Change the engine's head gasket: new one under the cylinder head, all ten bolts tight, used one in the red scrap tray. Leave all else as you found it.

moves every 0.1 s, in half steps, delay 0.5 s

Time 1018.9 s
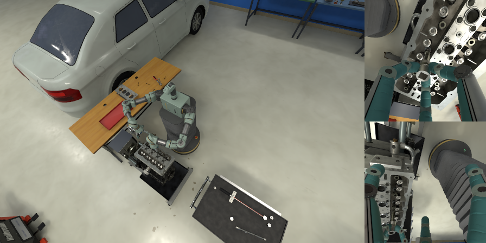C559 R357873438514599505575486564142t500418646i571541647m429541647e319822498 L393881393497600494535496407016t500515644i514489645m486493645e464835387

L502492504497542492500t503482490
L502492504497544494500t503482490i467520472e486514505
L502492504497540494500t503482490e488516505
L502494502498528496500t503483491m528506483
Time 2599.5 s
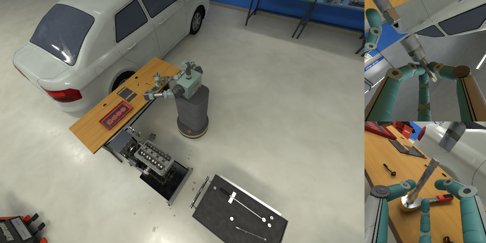C559 R384917678400509496496500600040t500472647i524514647m475514647e502885709 L376883674496498600400501496004t500514645i505494643m496494645e361857553

hold
hold
hold
hold
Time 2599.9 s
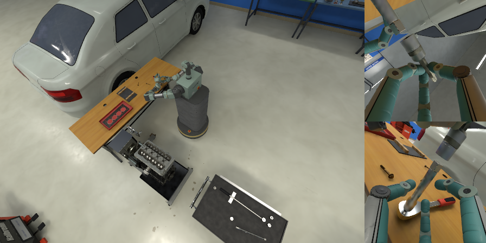C559 R379917677400509496496500600040t500472647i524514647m475514647e497886707 L376886674496498600400501496004t500514645i505494643m496494645e361859553

hold
L500496498
R502498500
hold
L502496498
R502496500
hold
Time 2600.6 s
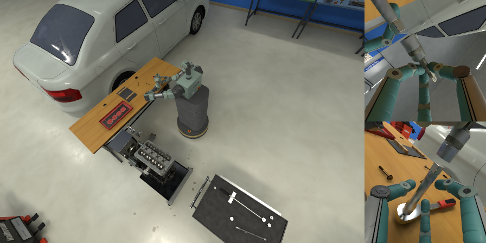C559 R377917677400509496496500600040t500472647i524514647m475514647e495886707 L376886674496498600400501496004t500514645i505494643m496494645e361859553

hold
R506496495 L506498497
R507496493 L510500495
L510502495
L508502497
L504500500
hold
